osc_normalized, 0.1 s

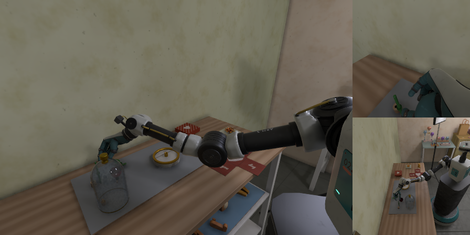R 785 -205 110, 22 63 -74, 94 -34 0, 14, tips 14 27 124, 15 67 125, 6 44 74, -10 40 66, -21 39 60. Base. Camera 321 293 540, 25 -89 -38, -97 -26 -3

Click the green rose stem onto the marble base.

[0.011, 0.041, -0.044, -0.005, -0.009, 0.001, 0.71, 0.000, 0.000, 0.000, 0.000, 0.000, 0.000, 0.000, 0.000, 0.000, 0.000, 0.000, 0.000, 0.000, 0.000, 0.000, 0.000, 0.000, 0.000]
